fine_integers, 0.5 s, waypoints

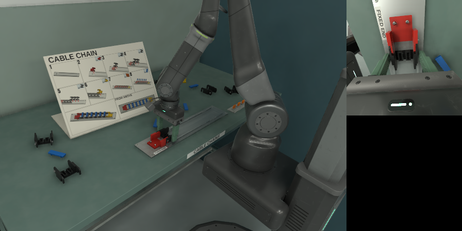R 338 149 27, 0 0 -100, 100 9 0, 66. Base. Camera -262 686 593, 63 -59 -52, -65 -76 8
33836,14885,2679,-21112,-23199,-4,6592,0,0,0

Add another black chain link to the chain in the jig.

33836,14885,3479,-21135,-23224,108,7584,-15,14,1
